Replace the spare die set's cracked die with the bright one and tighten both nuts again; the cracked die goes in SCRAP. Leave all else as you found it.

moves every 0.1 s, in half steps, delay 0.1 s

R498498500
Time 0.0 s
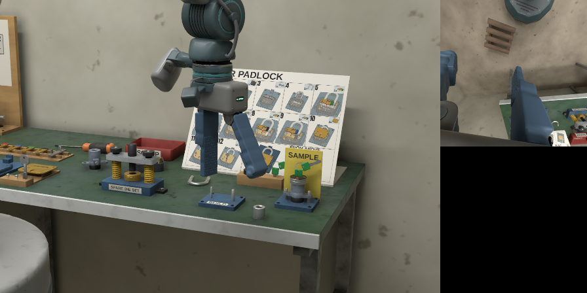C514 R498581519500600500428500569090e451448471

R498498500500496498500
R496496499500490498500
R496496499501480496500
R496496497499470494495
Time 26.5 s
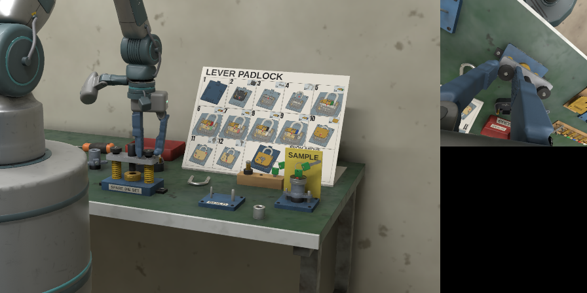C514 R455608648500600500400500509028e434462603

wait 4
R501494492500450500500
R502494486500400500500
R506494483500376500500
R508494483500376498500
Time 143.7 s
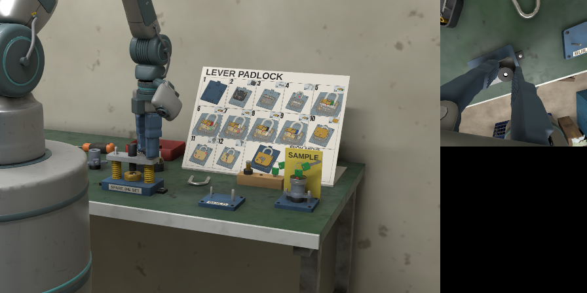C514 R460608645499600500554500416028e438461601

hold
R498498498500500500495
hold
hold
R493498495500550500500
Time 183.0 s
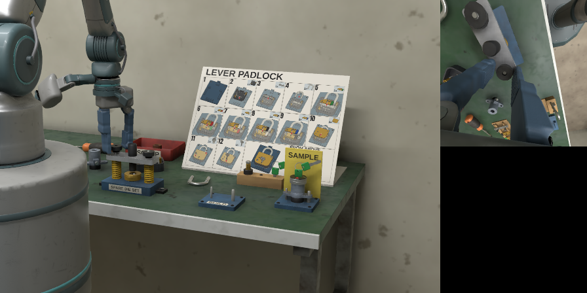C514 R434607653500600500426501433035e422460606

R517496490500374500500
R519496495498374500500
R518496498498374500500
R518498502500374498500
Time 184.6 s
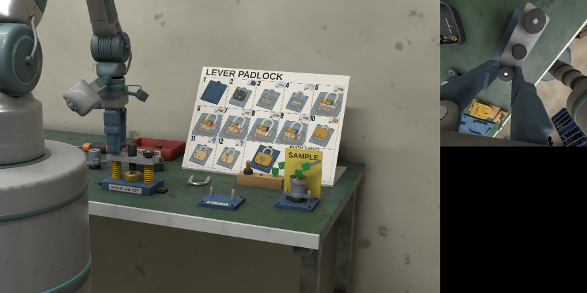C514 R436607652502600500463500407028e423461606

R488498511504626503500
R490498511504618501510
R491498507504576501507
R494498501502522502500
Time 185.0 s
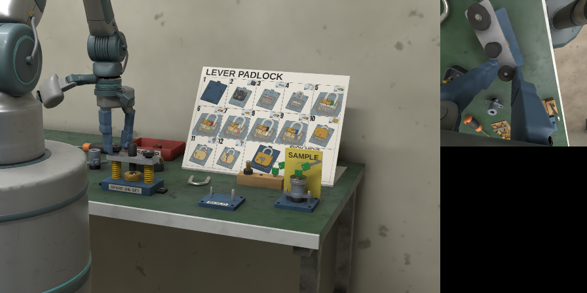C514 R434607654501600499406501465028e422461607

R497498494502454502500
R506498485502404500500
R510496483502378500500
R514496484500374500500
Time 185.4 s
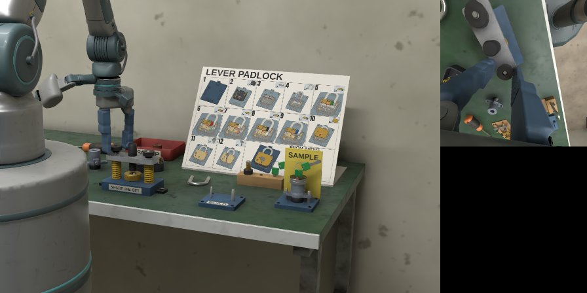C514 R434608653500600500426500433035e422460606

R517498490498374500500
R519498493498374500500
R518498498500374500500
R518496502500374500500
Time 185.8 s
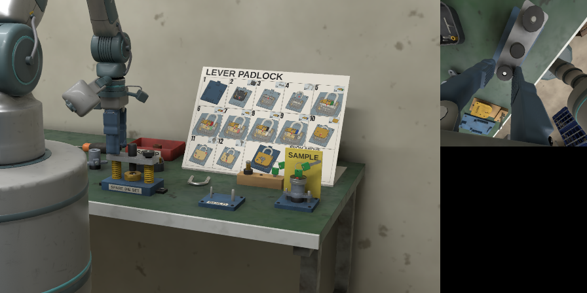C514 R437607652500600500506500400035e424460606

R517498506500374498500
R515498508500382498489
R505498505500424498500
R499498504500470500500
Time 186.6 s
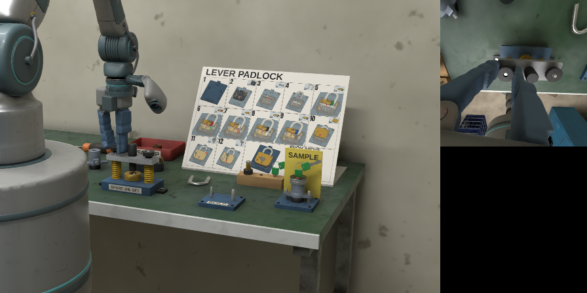C514 R440607654500600500581500442028e425461606

R499498496500500500500
hold
hold
R495498491500548500500
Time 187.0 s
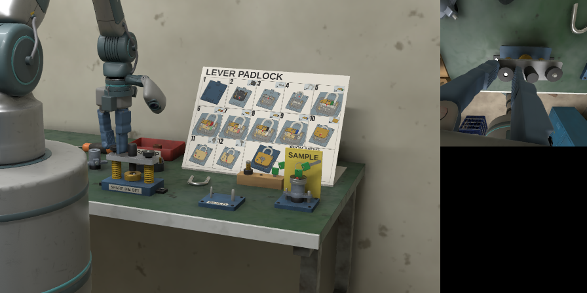C514 R440607654501600500581500442028e425461606

R489498488500598500500
R486498488500624500500
R483498492502626502500
R482498496502626502500
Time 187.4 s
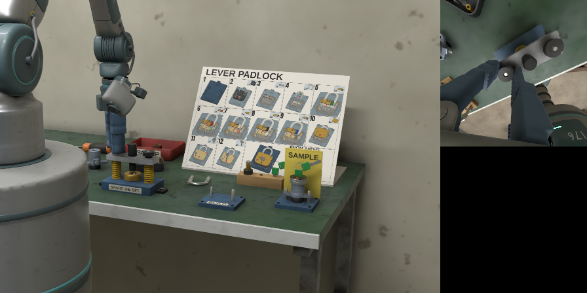C514 R438607652502600500518500402028e424461606

R482498500502626502500
R483498504502624502500
R485498508502624502500
R486498510504626503500
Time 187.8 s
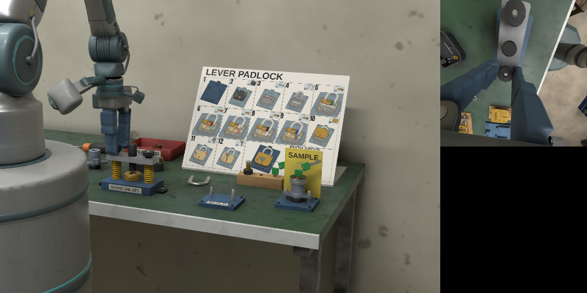C514 R435608653502600499436500424028e422461607

R488498513504618503510
R491498509504576503507
R494496501504522501500
R499496492502456500500
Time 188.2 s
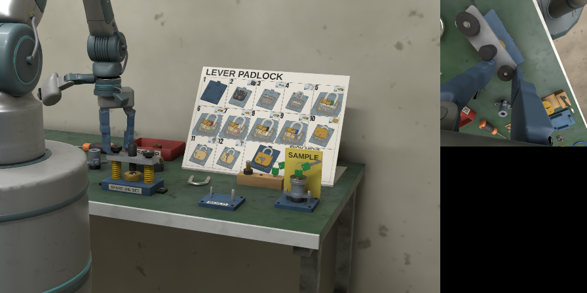C514 R433608655501600499405500469035e421461607

R504496484502404500500
R510498483500378502500
R516498486500374500500
R519498491500374500500
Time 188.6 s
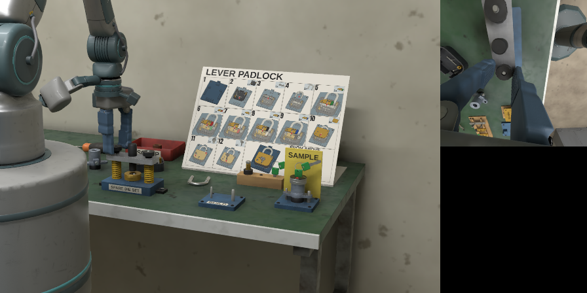C514 R436608652500600500462500407035e423460606

R519498495500374500500
R518498498498374500500
R518498502498374498500
R517496506500374498500
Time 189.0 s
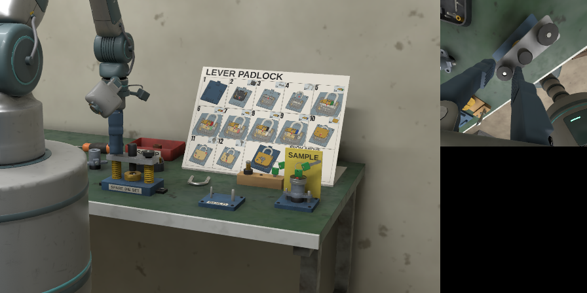C514 R439608652500600500538500408035e425461606

R513496506500382498489
R505498505500424500500
R497498504500478500500
R493498495500546498500
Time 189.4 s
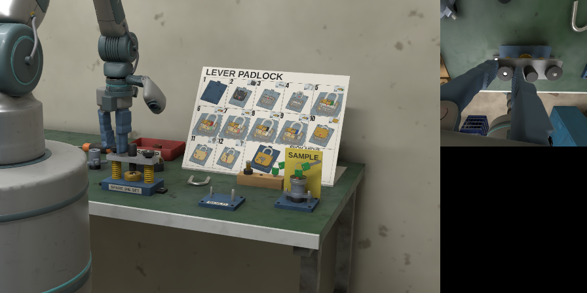C514 R440607654500600500581500441029e426461606

R489498490502596498500
R485498490502622500500
R485498492500626502495
R482498496500628502500
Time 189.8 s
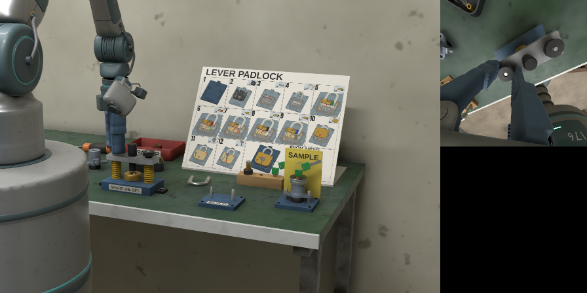C514 R438608652501600500518500402028e424461606

R482498500502626502500
R483498504502626502500
R485498506502624502500
R486498510504624503500
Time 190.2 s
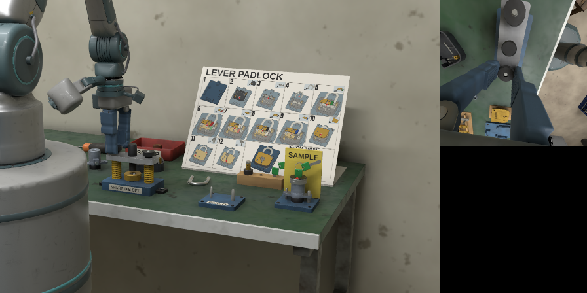C514 R435608653501600499427500431028e422461607

R490498513504618501510
R491498509504576501507
R494498501502522500500
R499498492502456502500
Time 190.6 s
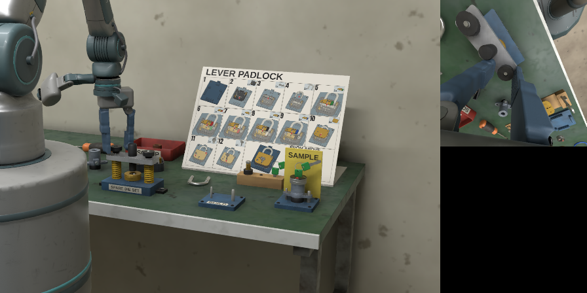C514 R433608655501600499405501469035e421461607

R506496485502404502500
R510496483500378500500
R514498484500374500500
R517498490500374500500
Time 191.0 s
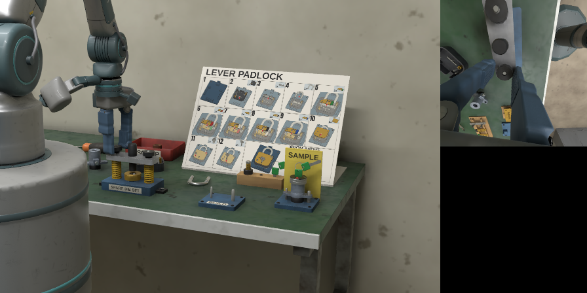C514 R435608652500600500452500412035e423460606

R519498495500374500500
R518496498500374500500
R518498500498374498500
R518498504500374498500
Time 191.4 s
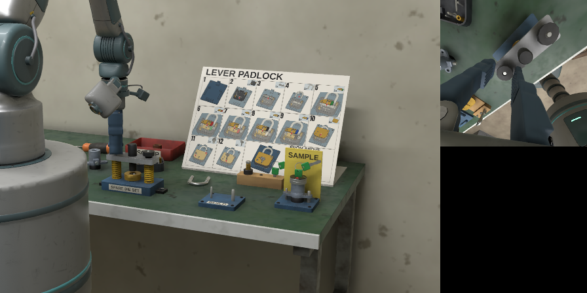C514 R439608652500600500538500407035e425461606

R513498508500382498489
R507498507500424500500
R499498504
R496498499500496498500
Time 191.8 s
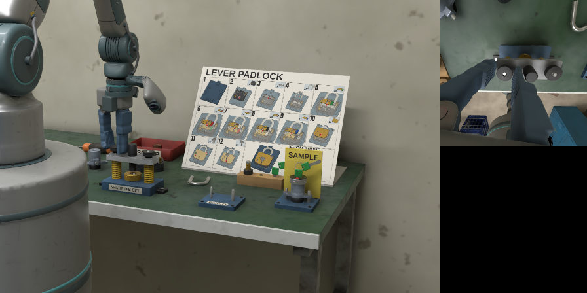C514 R440608654500600500582500442029e426462607

hold
hold
R499496496500500500495
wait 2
R495496493500550500500
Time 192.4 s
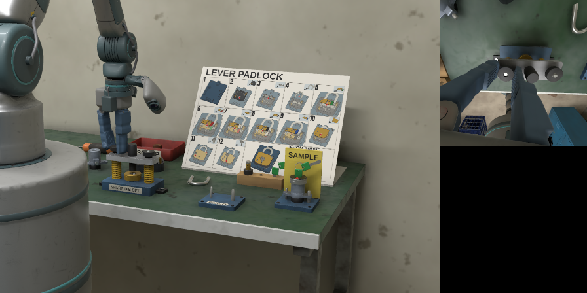C514 R440608654501600500582499442028e425461606

R489498488500600500500
R487498490502624502500
R485498492502624502500
R484498496502626502500
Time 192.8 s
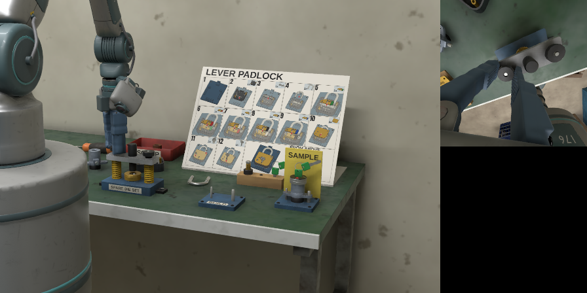C514 R438608652501600500529500404028e424461606

R482498500502626502500
R483498504502624502500
R485498506502624502500
R486498510504626503500
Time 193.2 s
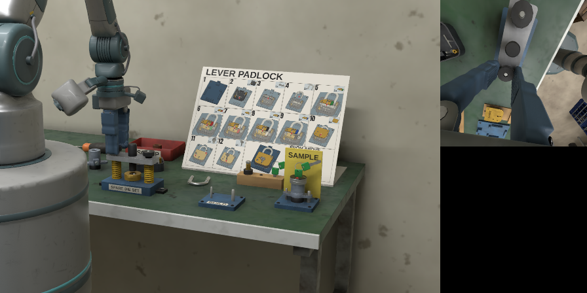C514 R435608653502600499444500417028e422461607

R490498511504618503510
R491498507504576501507
R494496501502522500500
R499496492502454502500
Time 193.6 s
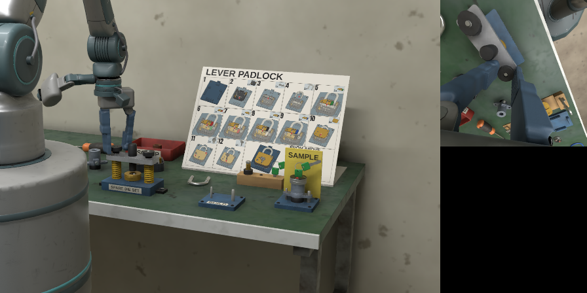C514 R433608654501600499405501470035e421461607

R506498485502404502500
R512498484502378500500
R514498486500374500500
R517496490498374500500
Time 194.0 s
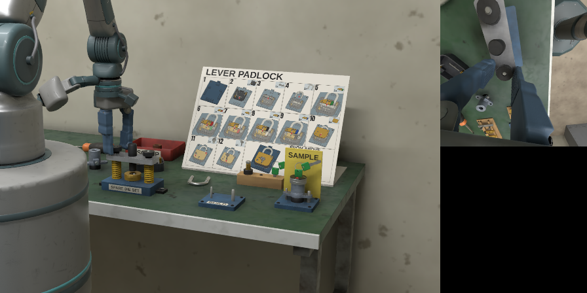C514 R435608652500600501452501412035e423460606

R519498493498374500500
R518498498500374500500
R518498502500374500500
R517496506500374498500
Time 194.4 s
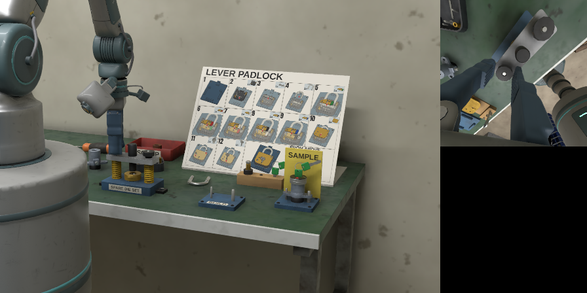C514 R438608652499600500528500404035e425461606

R513498506500382498489
R505498505500424498500
R497498504500478500500
R492498497500546500500
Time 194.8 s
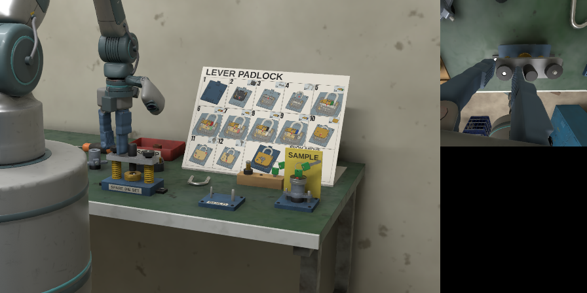C514 R440608654500600500581500441029e426461607

R491498491500596500500
R487498490502622500500
R485498492502626500495
R482498496500626500500
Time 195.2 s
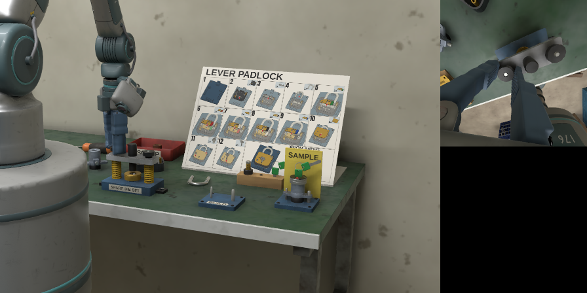C514 R438608652501600500529500404028e424461606

R482496500500626502500
R483498504502624502500
R485498506504624503500
R488498511504626503500
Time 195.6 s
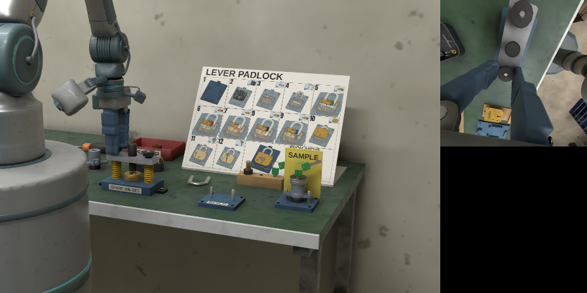C514 R435608653502600499444500417028e422461607

R490498511504618503510
R491496507502576500507
R494496501502522500500
R499498492502456500500
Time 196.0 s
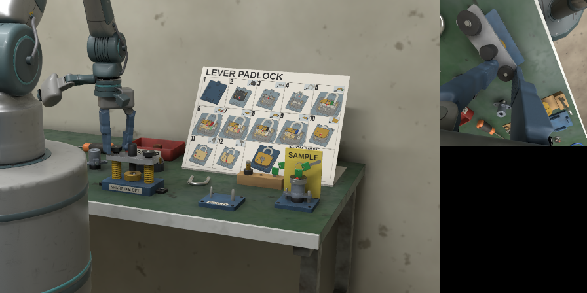C514 R433608655501600499405501470038e421461607

R506498485502404502500
R510498483500378502500
R514498486500374500500
R517498490500374500500
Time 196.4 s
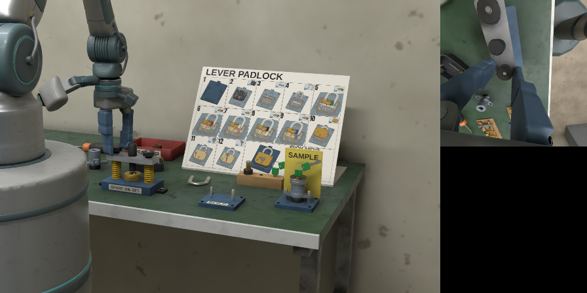C514 R434608652500600500442500418035e423461606

R519496493500374500500
R519496497500374500500
R518498500500374498500
R517498506498374498500
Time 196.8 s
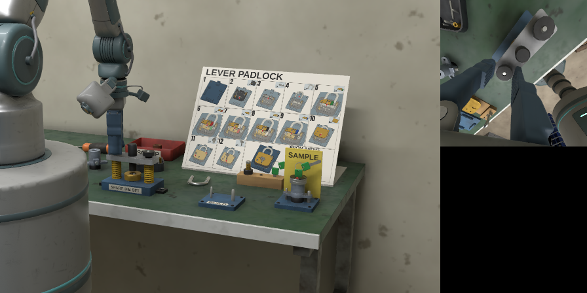C514 R439608652500600500538501407035e425461606

R515498508498382498489
R507498507500424500500
R499498504500470500500
hold
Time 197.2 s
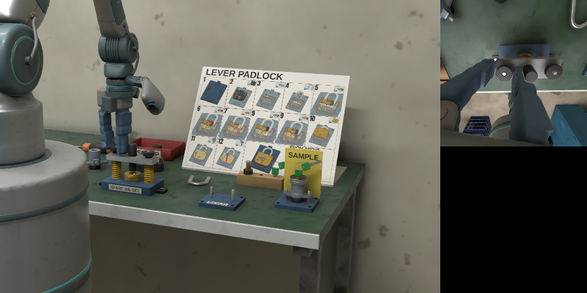C514 R440608654500600500582500442029e426462607

R499496496500500498500
hold
R499496496500500500495
hold
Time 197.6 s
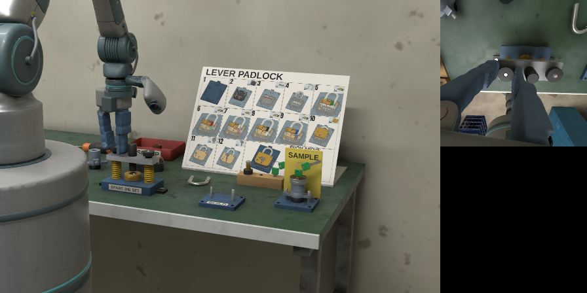C514 R440608654501600500582499442028e425462607

hold
R495496491500550500500
R489496488502598500500
R486496488502624500500
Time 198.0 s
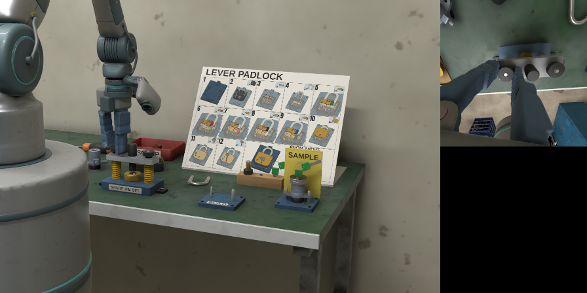C514 R439608653501600500559500419028e425461606

R483496492500626502500
R482496496499626504500
R482496500502626502500
R483496504502626502500
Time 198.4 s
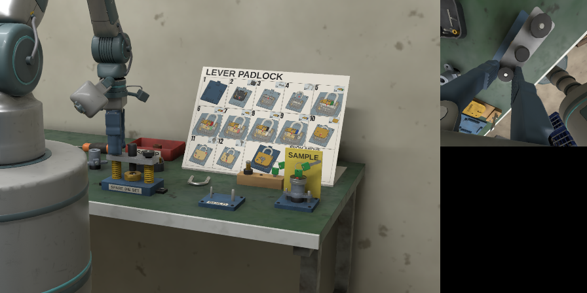C514 R436608652501600499474500403028e423461606

R485496506502624502500
R486496510504624503500
R490496511504618501510
R491496507504576501507
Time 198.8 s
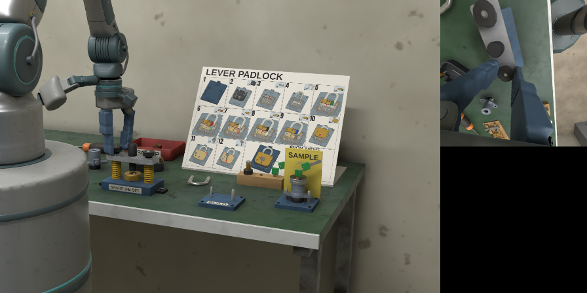C514 R434608654501600499409500458028e422461607

R494496501502522500500
R499498492502454502500
R506498485502404502500
R512498484500378500500
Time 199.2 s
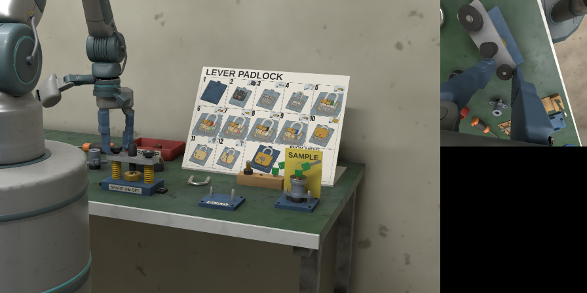C514 R434608653500600500419500441035e422461607

R514498486500374500500
R517498490500374500500
R519498493500374500500
R519496497500374498500
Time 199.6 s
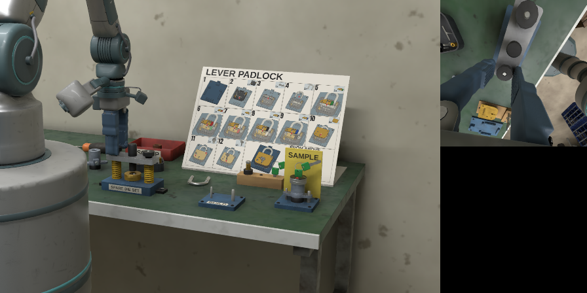C514 R437608652500600500495500400035e424461606

R518496500498374498500
R517496506498374498500
R515498510500382500489
R505500507500424500500
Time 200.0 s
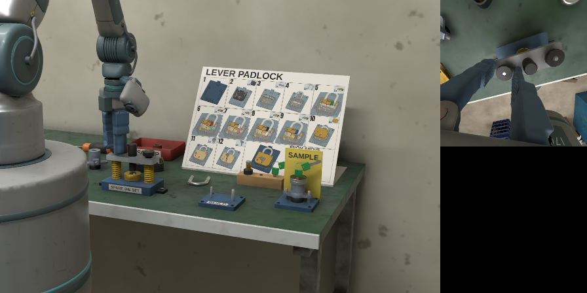C514 R440608653500600500573500432035e426461606

R498498502500478498500
R493498493500544498500
R489498488500596500500
R486498488500622500500
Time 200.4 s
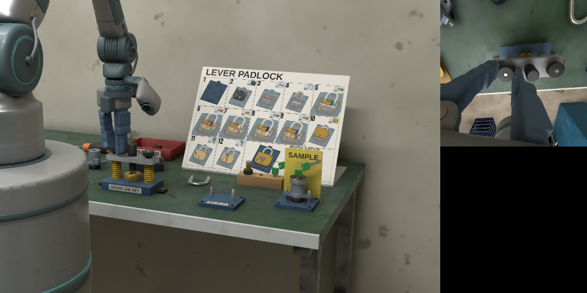C514 R439608653500600500560500420028e425461606

R483498492500628500495
R482498496502628500500
R482498500502628502500
R483498504502626502500
